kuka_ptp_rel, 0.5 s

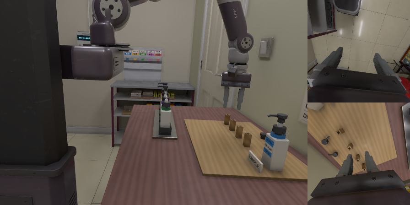R joints 81 55 -1 99 3 25 -63, 134 -621 132, 3 -2 -100, 36 93 -1, 37. L joints 9 26 7 107 0 40 -9, 442 245 273, 0 0 -100, 0 100 0, 94. Torso joints 843. Base. Camera -554 -312 310, 97 -2 -25, -1 -100 4

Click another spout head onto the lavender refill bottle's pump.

R: PTP_REL {A1 9.21, A2 18.96, A3 -4.60, A4 -27.09, A5 -0.14, A6 10.37, A7 34.26}
R: GRIP(37.6)
L: PTP_REL {A1 0.10, A2 0.05, A3 0.00, A4 -0.04, A5 0.05, A6 0.00, A7 -0.14}
